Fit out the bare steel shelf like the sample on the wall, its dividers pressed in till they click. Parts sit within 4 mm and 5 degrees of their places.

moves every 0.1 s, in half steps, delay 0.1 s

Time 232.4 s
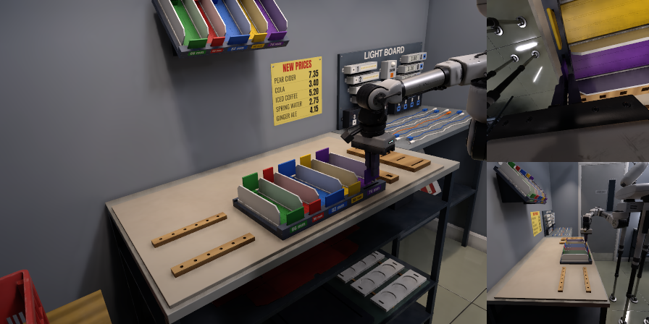C521 R585603472507600505445499583004e670531478

hold
hold
hold
R499500502
hold
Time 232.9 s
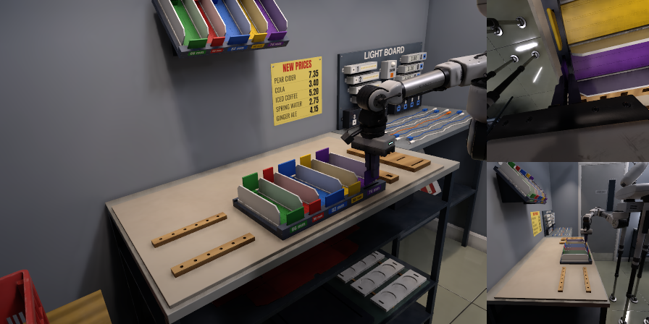C521 R585603472507600506445499583004e670531478

R501500503
hold
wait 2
R500502500
R500506500
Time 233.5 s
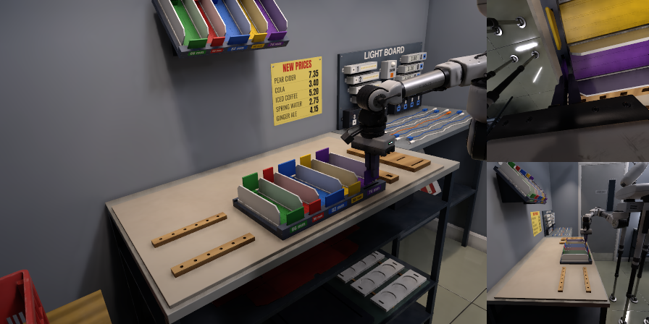C521 R585603473507600506445499583004e670531478

R503510499
R503512499
R500512500
R498510499
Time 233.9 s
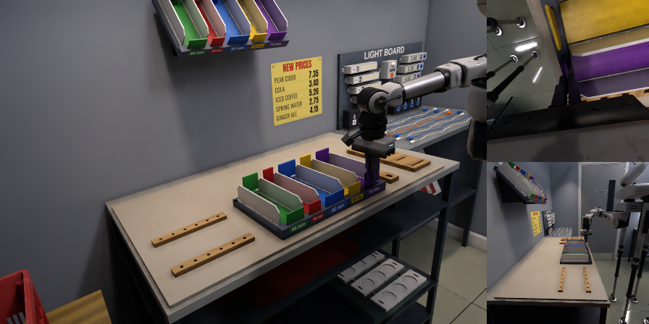C521 R586605473507600506445499583004e671532478

R496506498
R496504498
R498506499495500504500
R500508500493500510500
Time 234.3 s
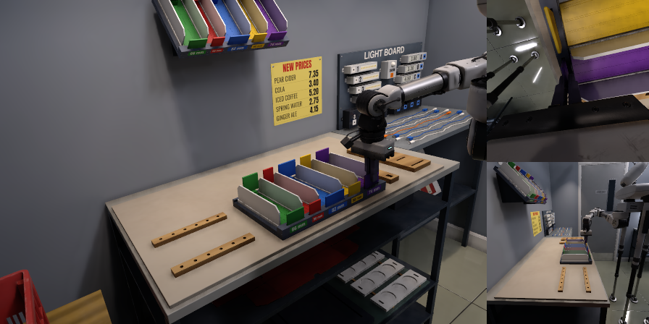C521 R585606472507600505444499583004e670533479

R502510501493500510500
R502510501497498505500
R502510501498498504500
R502510501499498502500
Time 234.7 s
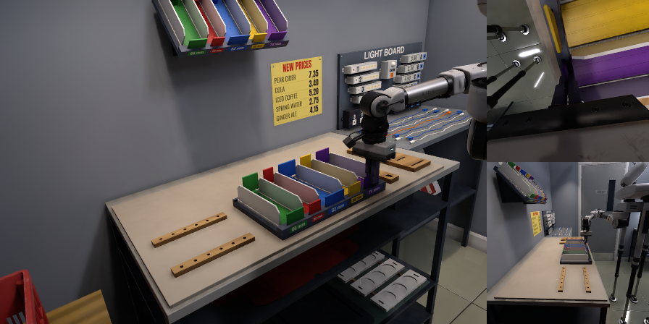C521 R585608472501600501444500583004e674537477

R502506501499498502500
hold
hold
R501502503500500500510
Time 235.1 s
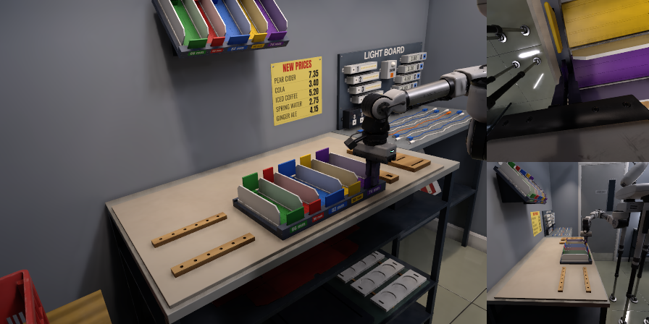C521 R585609472500600500443499582004e675538477

R501502503500500500505
hold
hold
hold
hold
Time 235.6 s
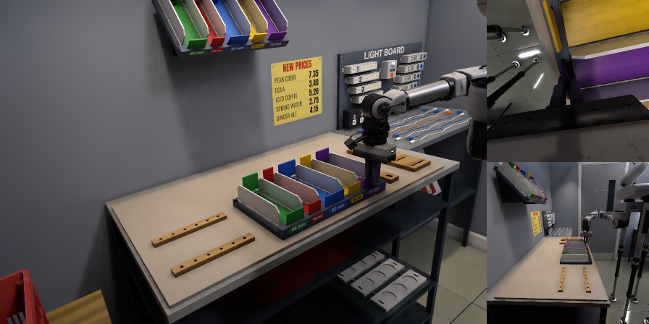C521 R586610473500600500443500582008e675538477

hold
hold
hold
hold
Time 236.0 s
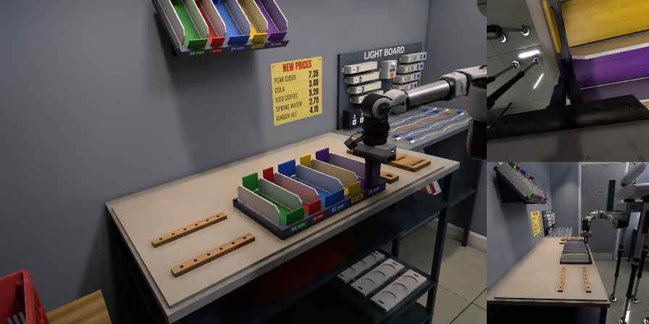C521 R585610473500600500443499582008e675538477

hold
hold
R500484500500500500512
R500468500
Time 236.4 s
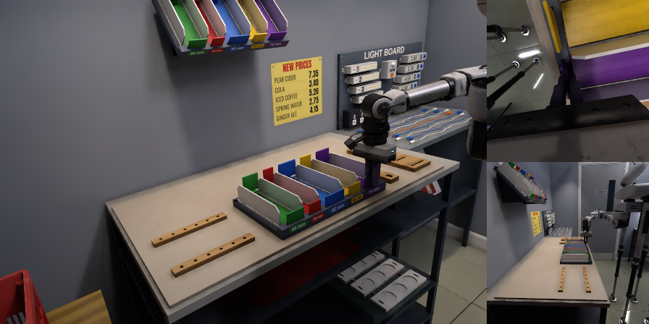C521 R585609472500600500443500582008e675538477

R500458500
R500452500
R500438500
R501424498
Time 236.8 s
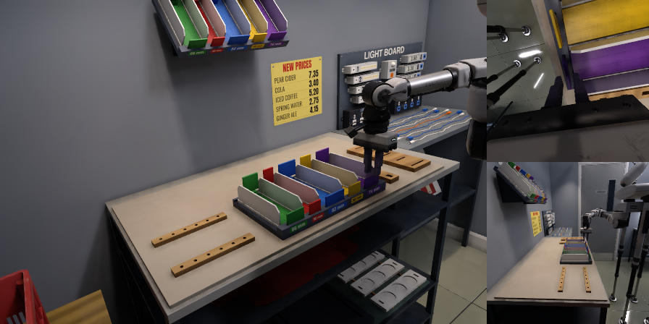C521 R585599473499600500443499582020e676534475

R503416499
R500416500501500498540
R500424500501500498540
R500438500498500499540
